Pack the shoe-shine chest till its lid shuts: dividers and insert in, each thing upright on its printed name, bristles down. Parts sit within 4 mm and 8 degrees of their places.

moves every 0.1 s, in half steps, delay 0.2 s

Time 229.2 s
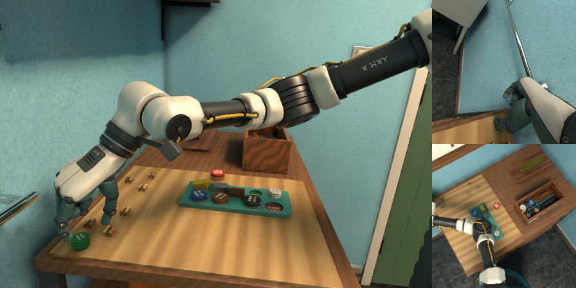C520 R449582356486598515430500428030t515515624i515578625m506543574r490540566l479539560e542535406

R503496495
hold
hold
hold
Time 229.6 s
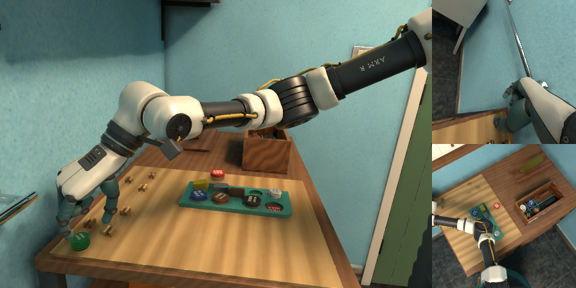C520 R449582357486598514430500428030t515515624i515578625m506543574r490540566l479539560e542535406

hold
R493496513501504502500
R482496528503510503500
R469498544504516505500
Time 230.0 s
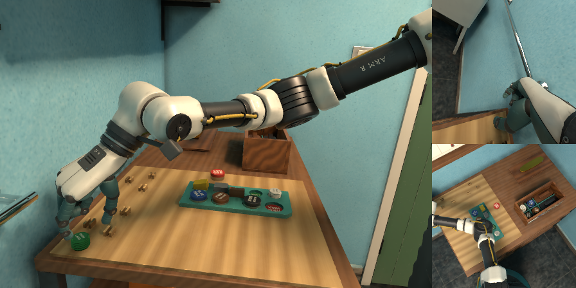C520 R448582357486598514430500429030t515515624i515578625m506543574r490540566l479539560e542535406

R461500553505518503500
R464510548505516503500
R472520536504514505500
R486526521503508503500
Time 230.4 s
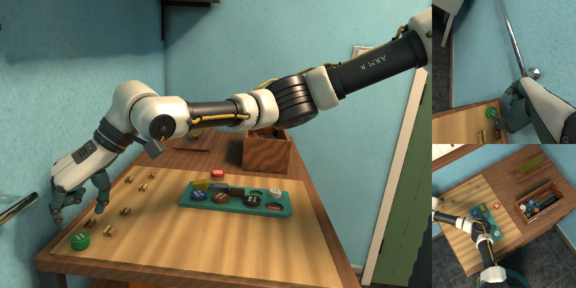C520 R441583367486597519422501437030t515515624i515578625m506543574r490540566l479539560e541535404

R498522507
R503512500
hold
hold
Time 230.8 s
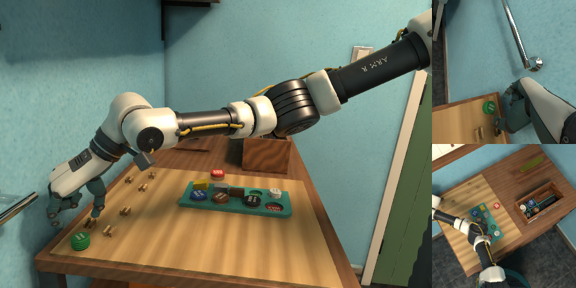C520 R437588371485597521419501441030t515515624i515578625m506543574r490540566l479539560e541537399

hold
hold
hold
R504494502
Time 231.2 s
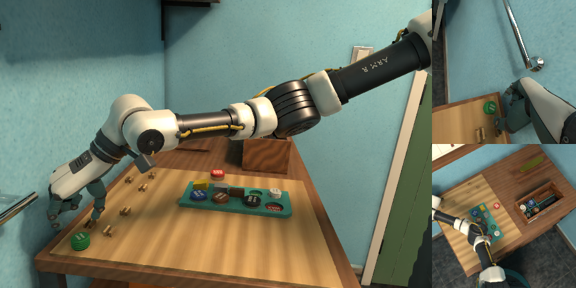C520 R437589371485597521419500441030t515515624i515578625m506543574r490540566l479539560e541537398

hold
hold
hold
R503508500
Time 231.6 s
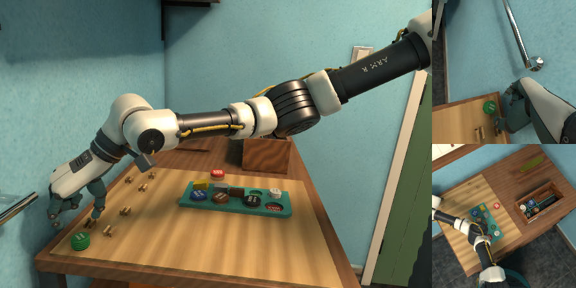C520 R437588371485597521419500441030t515515624i515578625m506543574r490540566l479539560e541537399

R503522500
R503534497
R503536497
R504530499
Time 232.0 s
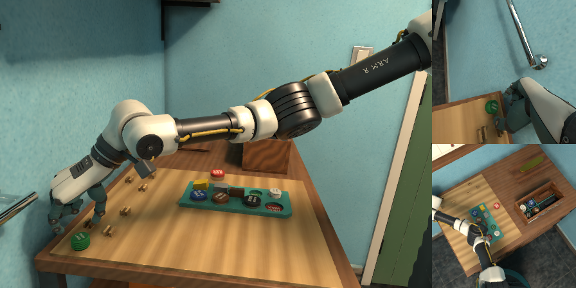C520 R437592371485597521419500441030t515515624i515578625m506543574r490540566l479539560e541538397

R503518500
R503508500
hold
hold
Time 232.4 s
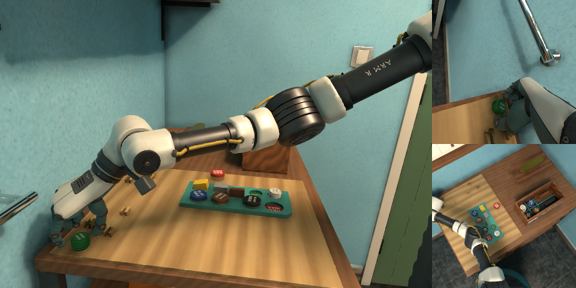C520 R437599371485597521419500441030t515515624i515578625m506543574r490540566l479539560e541540393

Rt500505500i500495500
R506496501
Rt500505500i500495500
Rt500504500i500495500
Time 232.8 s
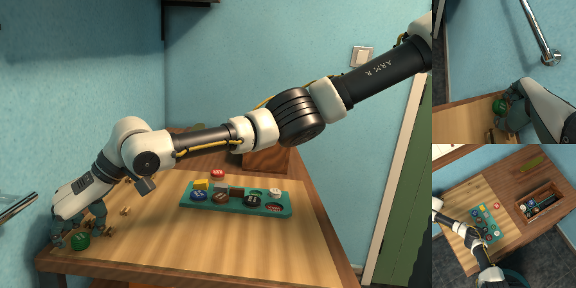C520 R437599371485597521419500441027t515517624i515576625m506543574r490540566l479539560e541540392

Rt500504500i500495500
Rt500504500i500495500
Rt500504500i500495500
Rt500499500i500499500
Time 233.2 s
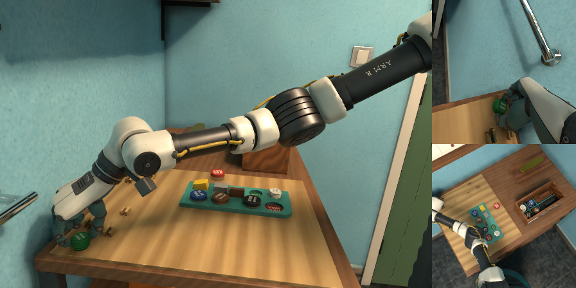C520 R437599371485597521419500441019t515522624i515570626m506543574r490540566l479539560e541540393

Rt500504499i500495499m500500499l500500499
Rt501509498i501491498m500500497r500500497l500500498
R503494500t501512497i501489497l501500497
R503482500m500500497r500500497
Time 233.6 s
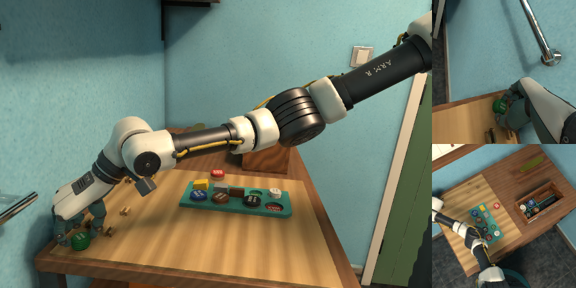C520 R437599371485597521419500441017t515523624i515568626m506543574r490540566l478539559e541540393

R504470499t500512498i501488497m500500497r500500497l501501497
R506462501m500500497
R504458502m500500497r500500497l500500498
R503462500m500500497r500501497l500500498
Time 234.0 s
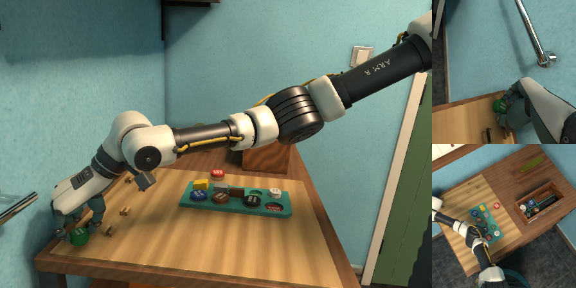C520 R437595371485597521419500441016t515524624i515568625m506543570r490540561l479540555e541539394

R503472500
R504486499t501512497m500500497r500501497l500501498
hold
hold
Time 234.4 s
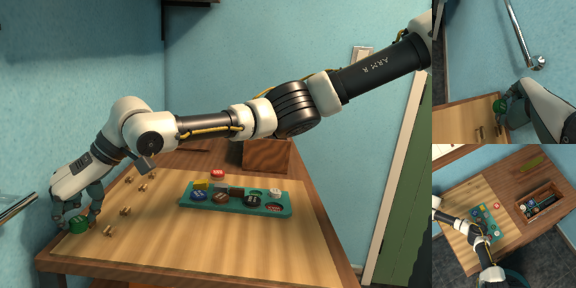C520 R437589371485597521419500441016t515524624i515568625m506543566r490541558l479540553e541537398

Rm500501498r500501499l500501499
B493501496
B482502489
B470503481
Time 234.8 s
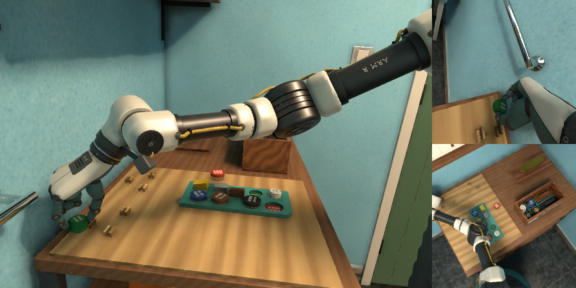C520 R437589372485597521419500441016t515524624i515568625m506544563r490542556l478541551e541537398

B458505474
B449507469
R510492502 B442508464
B439508462
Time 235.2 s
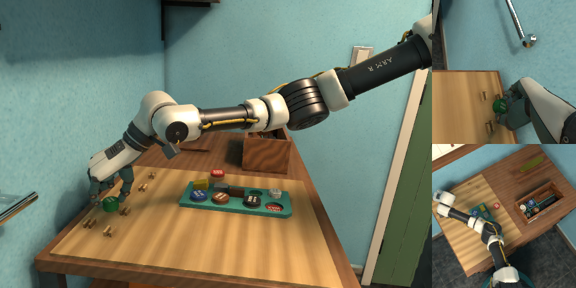C520 R449590396487597522416501446016t515524624i515568625m506545563r490542556l478542551e552537414

B438508461
B439508462
B444508465
B449507468
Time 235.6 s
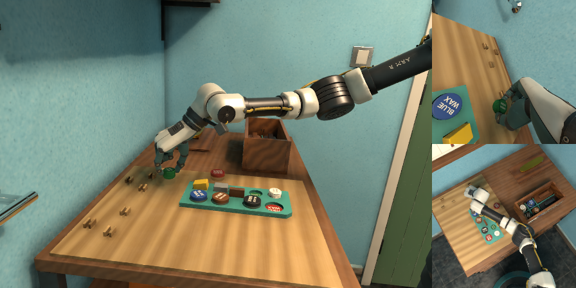C520 R475589437489597523410500456016t515524624i515568625m506545563r490542556l478542551e578537442

B459505474
B469504481
B482502489
R495500494502502499500
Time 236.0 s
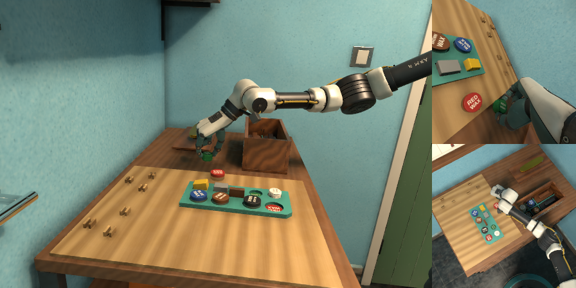C520 R499588467491597524406500465016t515524624i515568625m506545563r490542556l478542551e603537463

hold
hold
hold
hold
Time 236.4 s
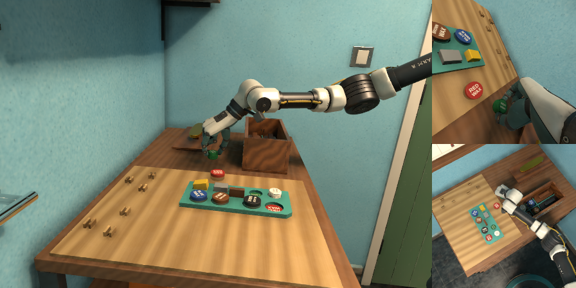C520 R501589470492597525406501467016t515524624i515568625m506545563r490542556l478542551e608537466

hold
hold
hold
R512496483500498500500
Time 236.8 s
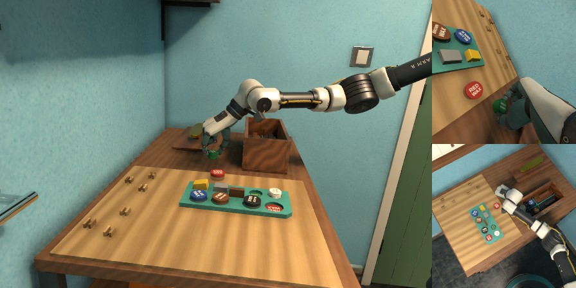C520 R502589471492597525406501467016t515524624i515568625m506545563r490542556l478542551e608537467

R525496467500494500500
R539496450500490500500
R549496434500488500500
R555496422500486500500
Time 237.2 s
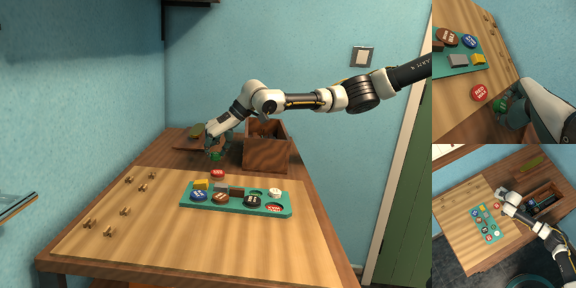C520 R504589466491597525407501464016t515524624i515568625m506545563r490542556l478542551e610538470

R557496418500484500500
R557498418499484498500
R557498418499484498500
R557498418499484498500
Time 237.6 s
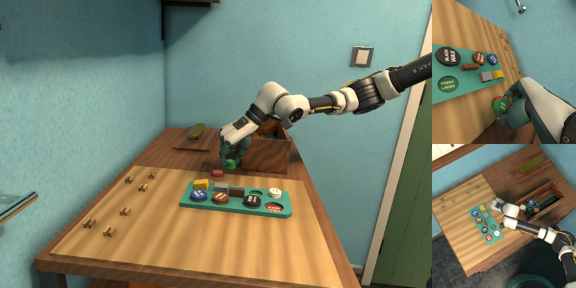C520 R516589449488596524411500454016t515524624i515568625m506545563r490542556l478542551e618540476

R554498420500486500500
R545506432500488500500
R537514447499490498500
R522518469499494498500
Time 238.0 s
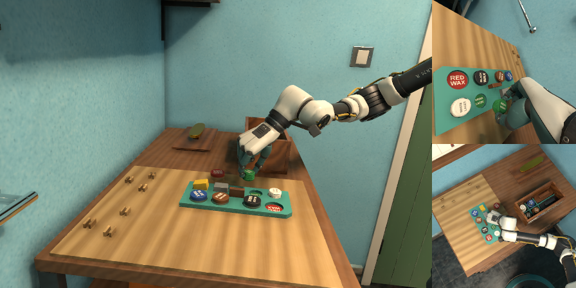C520 R527589432485596522417500444016t515524624i515568625m506545563r490542556l478542551e623545476

R509520485
R503514495
hold
hold
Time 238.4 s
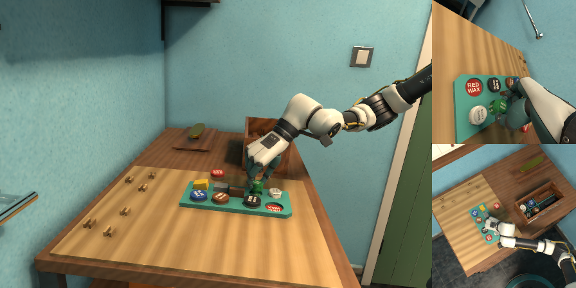C520 R531594426486597521419501441016t515524624i515568625m506545563r490542556l478542551e626551471

hold
Rt500511497i502488497m500501500r499501499
hold
R500498500
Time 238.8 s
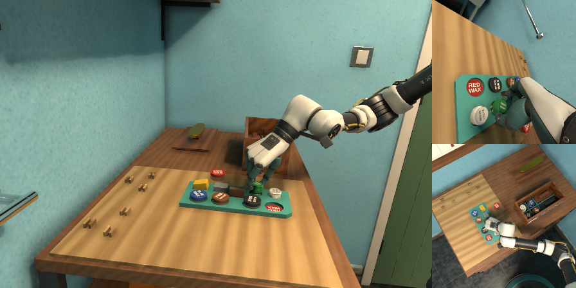C520 R531594426485597521419501441016t515524624i515568625m506545563r490542556l478542551e626552471

hold
hold
hold
R500502500500498503500
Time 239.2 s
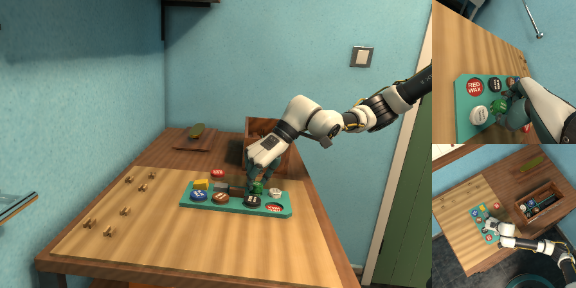C520 R531594426486597521419501441017t514524624i515568625m506545563r490543556l478542551e626552471

R501508502
R504512502
R503512500
hold
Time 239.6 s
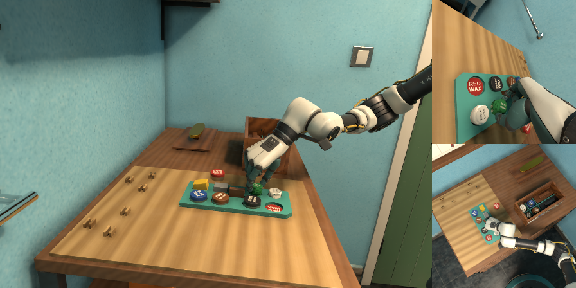C520 R531596427484597521419500441017t514524624i515568625m506545563r490543556l478542551e627552471

hold
hold
Rt501509499i502491498
Rt500503500i500497500
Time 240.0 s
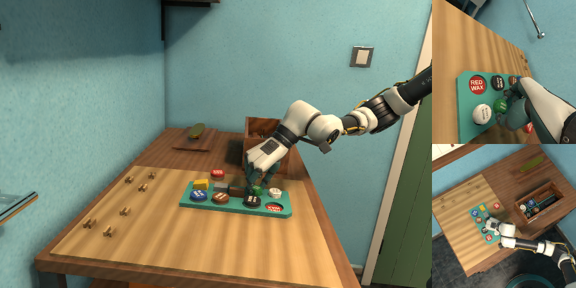C520 R531598427484597521419500441017t514524624i515568625m506545563r490543556l478542551e628553470

Rt500499500i500501500
Rt500497500i500503500
Rt500496500i500504500
Ri500503500
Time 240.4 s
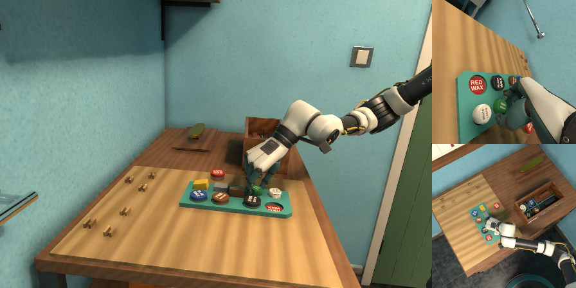C520 R531598427484597521419500441019t514523624i515569626m506545563r490543556l478542551e628553470

Rt501499500i500503500m500499504r500499502l500499501
Rm500499506r500498506l500500503
R502494499m500500506r500500505l500499503
R502478499m500500506r500499503l501498506
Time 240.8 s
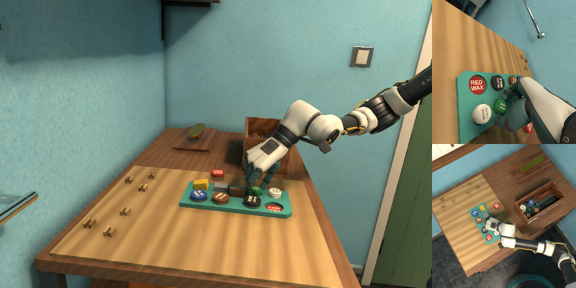C520 R531597427484597521419500441024t514520624i515573626m506545565r490542557l478541552e628553470

R498460501m500499505r500500502
R481452521495500497500m500499504r500500502
R461452544491500492500r500500502l500500502
R442460562487500490500r500500502
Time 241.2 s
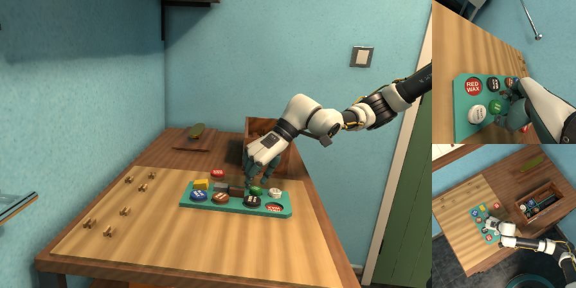C520 R530592427484597520420499441024t515520624i515574626m506544573r490541562l478539558e626551472

R433470573484500490500r500500502
R431476577483500488500r500500502
R431476574486500489500l501500500
R442488562487500490500r500499501
